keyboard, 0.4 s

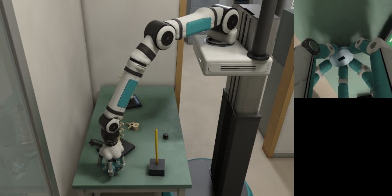R -158 905 900, -1 100 -1, 96 1 27, 26, tips 0 -27 147, 28 -9 146, 11 15 146, -10 15 146, -27 -9 146. Base. Camera 1679, 0 51 86, 100 0 0

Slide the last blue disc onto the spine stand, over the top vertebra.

> a35 r58 s5 k6 e8 j8 x14 ring -1 0 1
